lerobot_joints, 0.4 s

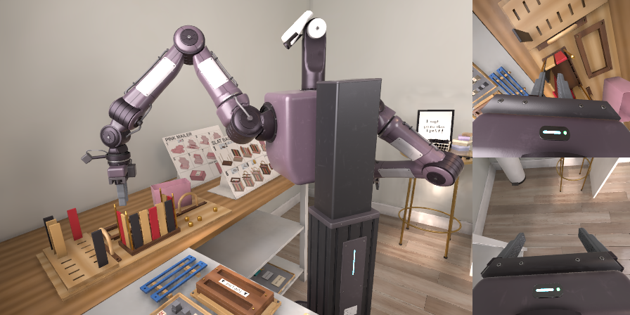R joints -49 31 12 126 25 -60 51, 322 -478 -5, 40 -55 -73, -81 -59 0, 110. L joints 153 20 98 116 29 33 20, 163 609 193, 0 5 -100, 99 -10 0, 24. Torso joints 663. Base. Camera -721 499 542, 92 -28 -27, -31 -95 -6
{"right_j1.pos": -48.9, "right_j2.pos": 31.2, "right_j3.pos": 11.9, "right_j4.pos": 126.1, "right_j5.pos": 24.7, "right_j6.pos": -60.3, "right_j7.pos": 50.8, "right_grip.pos": 100, "left_j1.pos": 152.9, "left_j2.pos": 20.1, "left_j3.pos": 97.5, "left_j4.pos": 115.9, "left_j5.pos": 29.4, "left_j6.pos": 33.4, "left_j7.pos": 20.4, "left_grip.pos": 22, "t1.pos": 663.5, "forward.pos": 0.0, "left.pos": 0.0, "turn_left.pos": 0.0}

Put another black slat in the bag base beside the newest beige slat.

{"right_j1.pos": -48.9, "right_j2.pos": 31.2, "right_j3.pos": 11.9, "right_j4.pos": 126.2, "right_j5.pos": 24.7, "right_j6.pos": -60.4, "right_j7.pos": 50.8, "right_grip.pos": 100, "left_j1.pos": 151.5, "left_j2.pos": 26.5, "left_j3.pos": 93.4, "left_j4.pos": 110.7, "left_j5.pos": 25.7, "left_j6.pos": 28.3, "left_j7.pos": 39.3, "left_grip.pos": 22, "t1.pos": 662.9, "forward.pos": 0.1, "left.pos": 0.0, "turn_left.pos": 0.0}
